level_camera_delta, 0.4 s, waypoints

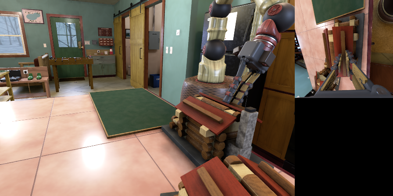R 262 163 517, -46 87 -18, 81 50 31, 12. Camera 331, 0 30 95, 100 -1 0

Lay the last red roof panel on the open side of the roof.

R499508499500500500488
